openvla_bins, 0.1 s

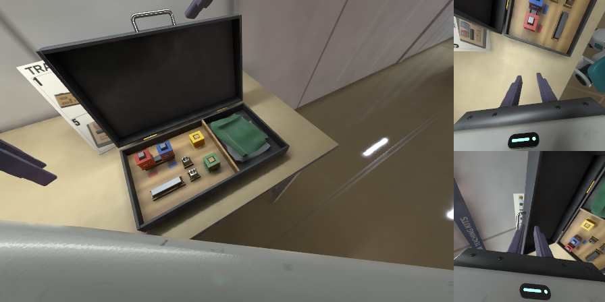R -84 -325 331, -68 2 73, 34 89 29, 26. L -380 42 306, 0 58 81, 83 45 -33, 40. Base. Head 6 54. Camera 1266, 0 -58 -81

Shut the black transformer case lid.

126 127 129 130 129 129 51 123 130 127 128 128 127 80 128 128 128 128 128
